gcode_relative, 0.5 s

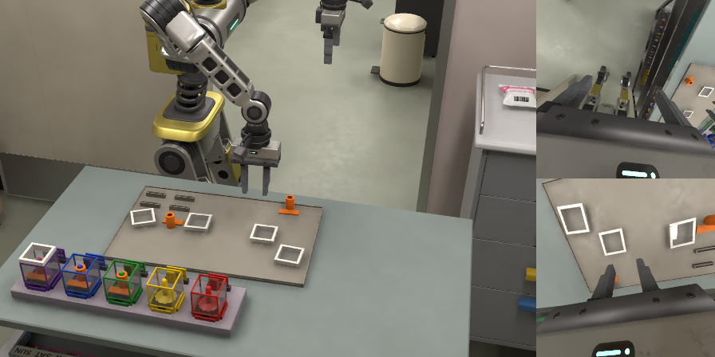R 297 -477 125, 0 -11 -99, -100 -6 1, 38. L 399 -53 307, 0 0 -100, 0 -100 0, 110. Base. Camera 676 -1867 1123, -20 80 -56, 97 24 0

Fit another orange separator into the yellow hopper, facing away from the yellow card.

T1 G91 G1 X54.0 Y82.6 Z-31.6 A-0.3 B0.2 C0.8 S37.8
